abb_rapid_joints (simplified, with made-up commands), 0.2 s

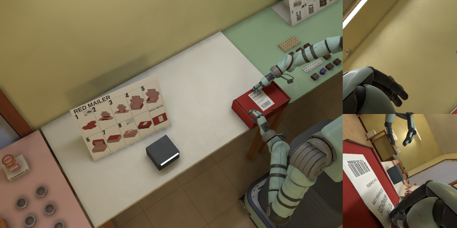R joints 81 37 -109 77 18 31 27, 496 7 870, 22 43 -87, -14 90 41, 0, tips 12 43 102, 17 47 106, 4 43 106. L joints -13 25 -40 125 79 50 -102, 374 147 929, 87 0 -50, -50 -2 -87, 20, tips 12 -23 104, 18 -56 105, 4 -55 105. Torso joints 291. Base. Camera -116 890 2404, 42 -26 -87, -54 -84 -1
T_ROB_R: MoveAbsJ [81.2,36.8,-109.3,76.9,17.9,30.6,27.3], v10, fine, tool0;
T_ROB_R: g_MoveTo 0.0;
T_ROB_R: Set_thumb [12.2,42.8,102.2];
T_ROB_R: Set_index [17.3,47.1,105.5];
T_ROB_R: Set_middle [3.7,42.8,105.7];
T_ROB_L: MoveAbsJ [-13.5,24.9,-40.1,125.2,79.4,50.0,-102.3], v10, fine, tool0;
T_ROB_L: g_MoveTo 19.8;
T_ROB_L: Set_thumb [12.4,-23.0,104.2];
T_ROB_L: Set_index [18.2,-55.6,105.2];
T_ROB_L: Set_middle [3.6,-55.3,104.8];
Set_torso [290.8];
Set_base [0.0,0.0,0.0];

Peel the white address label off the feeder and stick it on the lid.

T_ROB_R: MoveAbsJ [80.9,36.3,-109.5,76.0,17.7,30.7,27.2], v20, fine, tool0;
T_ROB_R: Set_thumb [14.1,48.5,99.6];
T_ROB_R: Set_index [17.1,36.5,101.8];
T_ROB_R: Set_middle [4.0,37.0,102.7];
T_ROB_L: MoveAbsJ [-13.6,27.3,-38.0,126.2,81.4,49.7,-101.4], v100, fine, tool0;
T_ROB_L: Set_thumb [12.6,-22.6,104.2];
T_ROB_L: Set_middle [3.7,-55.2,104.8];
Set_base [0.0,-0.1,0.0];
